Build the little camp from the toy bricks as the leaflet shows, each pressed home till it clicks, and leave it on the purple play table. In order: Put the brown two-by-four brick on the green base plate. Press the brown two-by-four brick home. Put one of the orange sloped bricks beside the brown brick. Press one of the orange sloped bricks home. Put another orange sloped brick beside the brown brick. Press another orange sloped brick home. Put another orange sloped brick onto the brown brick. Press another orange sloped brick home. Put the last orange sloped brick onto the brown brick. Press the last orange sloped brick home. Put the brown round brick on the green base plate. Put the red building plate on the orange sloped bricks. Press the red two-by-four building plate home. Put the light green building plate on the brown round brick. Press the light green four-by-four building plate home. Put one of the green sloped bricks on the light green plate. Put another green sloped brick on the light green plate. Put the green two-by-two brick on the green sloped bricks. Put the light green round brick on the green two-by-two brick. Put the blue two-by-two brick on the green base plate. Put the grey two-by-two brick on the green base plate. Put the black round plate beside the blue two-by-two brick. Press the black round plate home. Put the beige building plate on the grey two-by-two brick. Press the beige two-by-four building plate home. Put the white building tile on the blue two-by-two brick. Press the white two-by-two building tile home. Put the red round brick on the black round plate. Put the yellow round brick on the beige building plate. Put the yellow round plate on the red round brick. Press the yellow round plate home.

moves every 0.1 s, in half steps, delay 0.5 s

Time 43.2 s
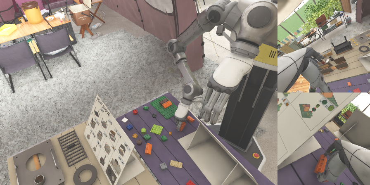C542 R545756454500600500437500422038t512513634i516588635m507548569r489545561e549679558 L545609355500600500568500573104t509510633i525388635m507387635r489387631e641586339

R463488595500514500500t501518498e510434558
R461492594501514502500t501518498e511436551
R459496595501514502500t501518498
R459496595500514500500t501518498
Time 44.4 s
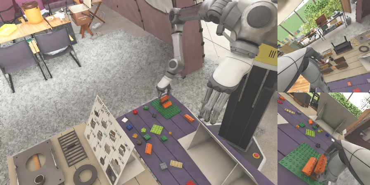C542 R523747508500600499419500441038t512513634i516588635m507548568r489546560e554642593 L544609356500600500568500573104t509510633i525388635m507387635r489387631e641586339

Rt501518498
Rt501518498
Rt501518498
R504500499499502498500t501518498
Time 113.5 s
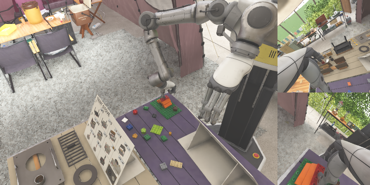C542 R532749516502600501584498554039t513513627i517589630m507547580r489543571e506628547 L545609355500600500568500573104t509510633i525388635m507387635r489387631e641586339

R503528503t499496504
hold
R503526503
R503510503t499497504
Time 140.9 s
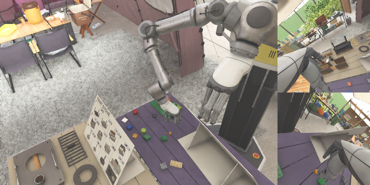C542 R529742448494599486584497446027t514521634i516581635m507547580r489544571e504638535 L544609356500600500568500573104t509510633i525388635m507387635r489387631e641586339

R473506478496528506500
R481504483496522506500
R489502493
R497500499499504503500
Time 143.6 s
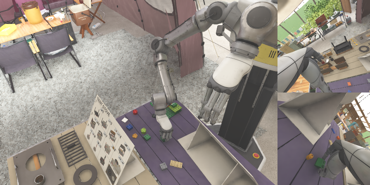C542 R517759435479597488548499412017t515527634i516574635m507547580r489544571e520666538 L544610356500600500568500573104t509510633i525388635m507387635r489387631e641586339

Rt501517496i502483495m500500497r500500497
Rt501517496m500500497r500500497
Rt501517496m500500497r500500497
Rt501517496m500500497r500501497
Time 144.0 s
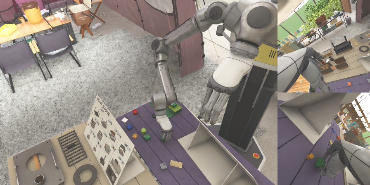C542 R517760435479597488548499412014t515529634i517572635m507547578r489544569e521666537 L544610356500600500568500573104t509510633i525388635m507387635r489387631e641586339

R503494501500502500500t501517495m500500497r500501497
R506478504500506500500t501517495m500500497r500501497
R511460513500510500500t501517495m500500497r500501498
R519454525500520500500t501517496m500501497
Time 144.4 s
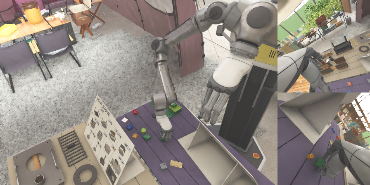C542 R517760435479597488548499412014t515529634i516572635m507547574r489544565e521666538 L544610356500600500568500573104t509510633i525388635m507387635r489387631e641586339

R528458537500532500500t501517496r500502499
R532462544500538500500t501517496
R531466546501540502500t501517495
R531470546501542502500t500517495
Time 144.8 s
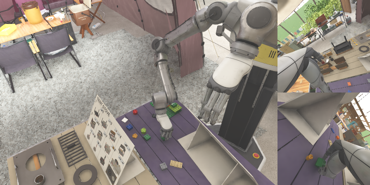C542 R517757436479597489545499411014t515529634i516572635m507547570r489545562e521666539 L544610355500600500568500573104t509510633i525388635m507387635r489387631e641586339

R531472546501542502500t500517495
R531474546501540502500t500517495
R531474546501540502500t500517495
R531476546500540500500t500517495
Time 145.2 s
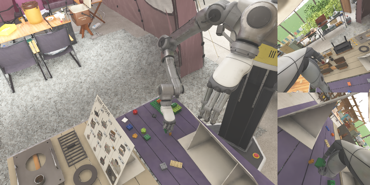C542 R522748444477597494524499403014t515529634i516572635m507548568r489547560e533671552 L545609356500600500568500573104t509510633i525388635m507387635r489387631e641586339

R530478549501540502500t500517495i503482495
R529486551501542502500t500517496
R527494554501542502500t500517496
R525500555501540502500t500517495
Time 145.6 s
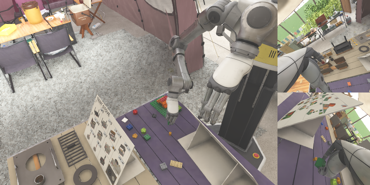C542 R527743453476597500498500400014t515529634i516572635m507548568r489547560e552678563 L544610356500600500568500573104t509510633i525388635m507387635r489387631e641586339

R525500555501540502500t500517495i503483495
R525502555502540499500t500517495
R525502555502540499500t500517495
R525506553501540502500t500517495
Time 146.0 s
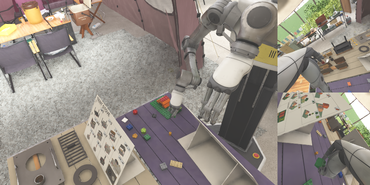C542 R534739465478597507466499406014t515529634i516571635m507548568r489547560e573683568 L545609356500600500568500573104t509510633i525388635m507387635r489387631e641586339

R525510553501540502500t500517495
R523522547501536502500t500517495
R518534540502528499500t500517495
R510540524502516499500t500517496
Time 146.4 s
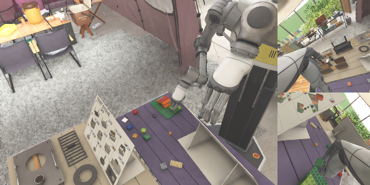C542 R539739477481597514440500420014t515529634i517571636m507548568r489547560e595685570 L545609356500600500568500573104t509510633i525388635m507387635r489387631e640586339

R505536507t500517496e509504488
R503522501t500517496e498504494
R500508500t500517495e497502499
Rt500517495e497502499
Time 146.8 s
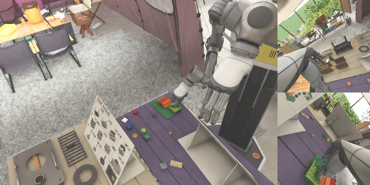C542 R543741486484597518423499437014t515529634i517571636m507548568r489547560e615684568 L545609356500600500568500573104t509510633i525388635m507387635r489387631e640586339

Rt501517495
Rt500517495
R497502503499502503500t501517495
R493506505499504503500t501517495
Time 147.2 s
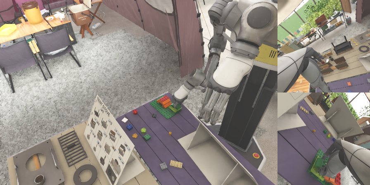C542 R544749489486597520418500442014t515529634i517571636m507548568r489547560e620684565 L545610355500600500568500573104t509510633i525388635m507387635r489387631e640586339

R494508502t501517495
R500508500t501517496
R503506503t501517496
R505502507t501517496
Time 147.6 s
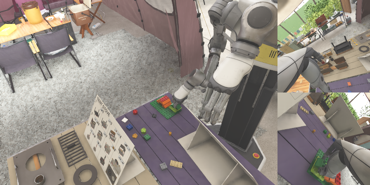C542 R544749489486597520418500442014t515529634i517571636m507548568r489547560e620684565 L545610355500600500568500573104t509510633i525388635m507387635r489387631e640586339

R500502506t501517495
R495502504t501517495
R495500498t501517495
R498500494t501517496
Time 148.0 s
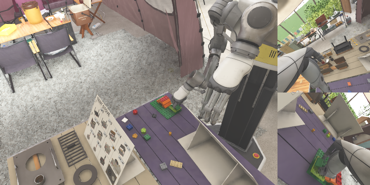C542 R543751490485597519417499444014t515529634i517571636m507548568r489547560e620685564 L545610355500600500568500573104t509510633i525388635m507387635r489387631e640586339

R504500494t501517495
R508500497t501517495
R505500502t501517495
R502500506t501517496
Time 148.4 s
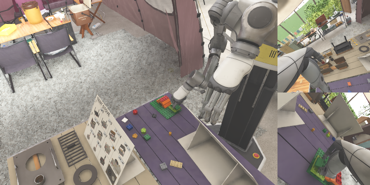C542 R542751490485597519417499444014t515529634i517571636m507548568r489547560e620685565 L545609355500600500568500573104t509510633i525388635m506387635r489387631e640586339

Rt501517496
Rt501517496
Rt501517495
Rt501517495
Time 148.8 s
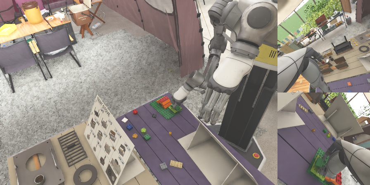C542 R543751489485597519417499444014t515529634i517571636m507548568r489547560e620685564 L545610355500600500568500573104t509510633i525388635m507387635r489387631e640586339

R501502502t501520494i502480493
R501508502t502527491i503473490
R499514504t503528491i504473490
R499518504t503529490
R499522504t503528490
Rt502528491
R499518504t503528491
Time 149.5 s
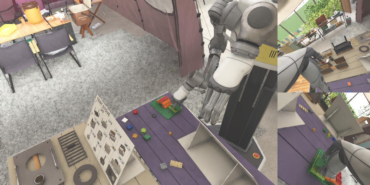C542 R543751490485597519417499444014t515529634i517571635m507548568r489547560e620685564 L545610355500600500568500573104t509510633i525388635m507387635r489387631e640586339

Rt503528491
Rt503528491
R499516504t502526491i503475491
R499510504t502524493i502477492
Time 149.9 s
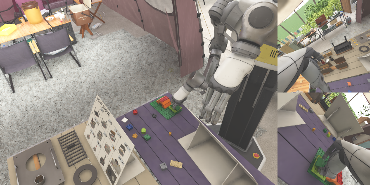C542 R543752490485597519417498444014t515530634i517571635m507548568r489547560e620685564 L545609355500600500568500573104t509510633i525388635m506387635r489387631e640586339

R499504504t502518495i502483495
R500502506t501506499i502494499
R499500504t500501500i501500500
Rt500499500i501500500
R501496502i501500500
R503480501i500501500e492496507
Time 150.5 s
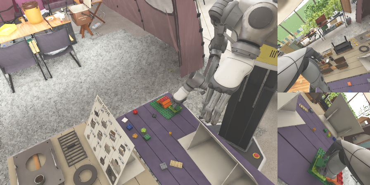C542 R543752490485597519417499444014t515529634i516570635m507548568r489547560e620685564 L545610355500600500568500573104t509510633i525388635m507387635r489387631e640586339

R497460497t500498500i500503500
R476452479497500499500t500497500i500503500
R454456459495500498500i500503500m500499505r500498504
R437470441492500494500i499502500m500498508r500499505
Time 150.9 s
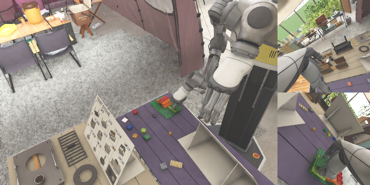C542 R542752490485597519417499444017t515527634i517572635m507548568r489547560e620685564 L545609355500600500568500573104t509510633i525388635m507387635r489387631e640586339

R428484432491498493500t500499500i499502500m499498508r500499506
R423494430490498495500t499496500i499504500m499500507r500499506e404538451
R423498430490500495500e408530447
R425502431489500493500r500498504
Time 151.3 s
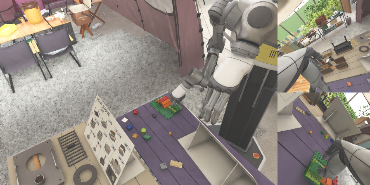C542 R539744487486597518417498444021t514525634i518575635m507548568r489547560e617685565 L545609356500600500568500573104t509510633i525388635m507387635r489387631e640586339

R427502430489498493500i500501500m500500501r500499502
R428506428490496495500m500500501
R428508428490496497500
R429508429490496497500
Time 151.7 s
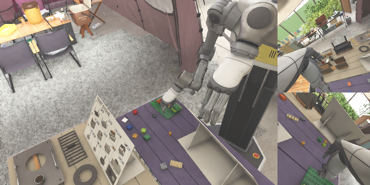C542 R524742473490599511418498443025t514522634i516579635m507546578r489545568e600693556 L544610355500600500568500573104t509510633i525388635m507387635r489387631e640586339

R434506432490496497500
R447504446493496498500
R461502461496498499500
R481500481
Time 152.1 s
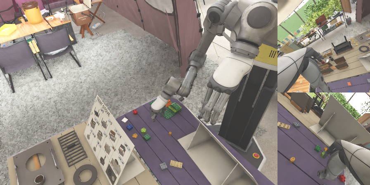C542 R510743459495600505418499442027t514520634i516581636m506547580r489543571e582698544 L545609356500600500568500573104t509510633i525388635m507387635r489387631e641586339

R496498495498500501500
hold
R503498501
R502502499500500500500t500501500i500499500
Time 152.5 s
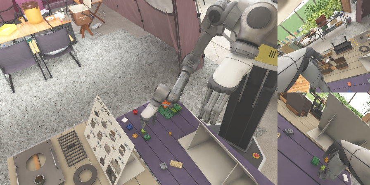C542 R494745444498600499420498440027t514520634i516581636m506547580r489543571e568698532 L544610355500600500568500573104t509510633i525388635m507387635r489387631e641586339

R499516490t500505499i500495499
R498530482501498497500t500501500i500499500
R497540480t500503500i500497500
R497542484502500499500t500507499i500493499m500500498r500500498
